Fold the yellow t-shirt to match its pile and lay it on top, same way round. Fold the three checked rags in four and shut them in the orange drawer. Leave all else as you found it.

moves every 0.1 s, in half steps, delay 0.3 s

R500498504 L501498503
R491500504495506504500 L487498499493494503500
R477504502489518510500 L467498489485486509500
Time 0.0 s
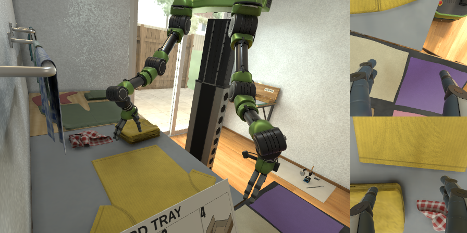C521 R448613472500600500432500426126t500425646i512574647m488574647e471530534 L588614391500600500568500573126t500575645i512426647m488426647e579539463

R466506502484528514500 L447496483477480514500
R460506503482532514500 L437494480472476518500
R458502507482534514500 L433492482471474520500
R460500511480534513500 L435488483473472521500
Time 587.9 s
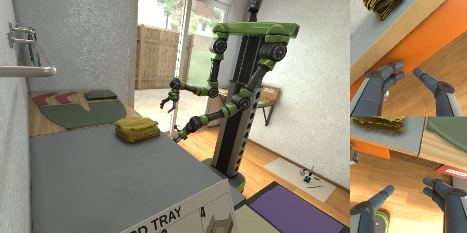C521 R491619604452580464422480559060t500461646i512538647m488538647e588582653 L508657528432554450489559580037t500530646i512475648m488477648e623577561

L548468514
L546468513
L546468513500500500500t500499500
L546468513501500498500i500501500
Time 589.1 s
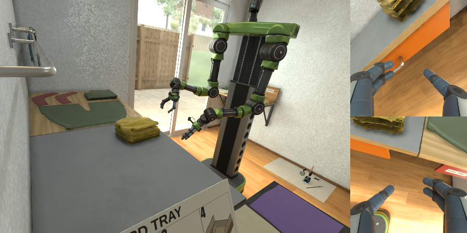C521 R491619604452580464422480559060t500461646i512538647m488538647e588582653 L531640534434557451490558581060t500539645i512462647m488462647e652583568

L549454498
L549454498503498499500
L550456499
L549456498503496499500
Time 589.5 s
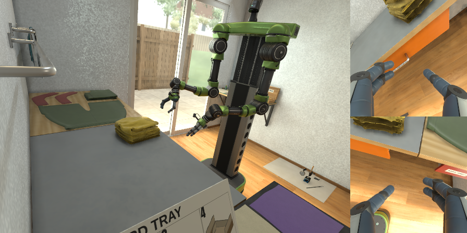C521 R491619604452580464422480559060t500461646i512538647m488538647e588582653 L539632533434558452489556582060t500539645i512462647m488462647e660582570

L546456498
L533468500502498501500
hold
hold
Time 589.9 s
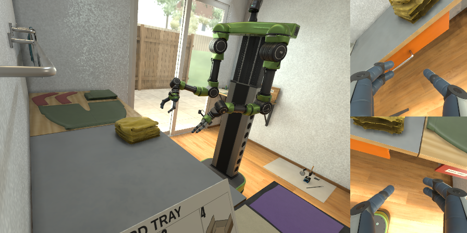C521 R491619604452580464422480559060t500461646i512538647m488538647e588582653 L547625533435559452488555583060t500539645i512462647m488462647e667582573

hold
hold
hold
hold
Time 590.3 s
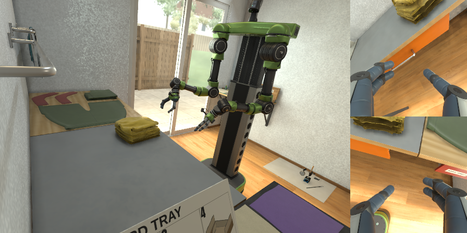C521 R491619604452580464422480559060t500461646i512538647m488538647e588582653 L549623533435559452488554583060t500539645i512462647m488462647e669581574

hold
hold
hold
hold
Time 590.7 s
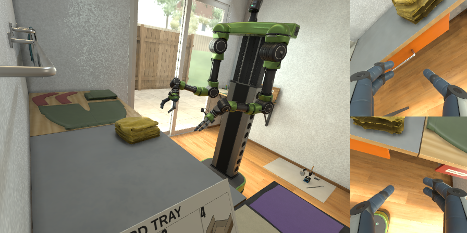C521 R491619604452580464422480559060t500461646i512538647m488538647e588582653 L549623533435559452488554583060t500539645i512462647m488462647e669581574

hold
hold
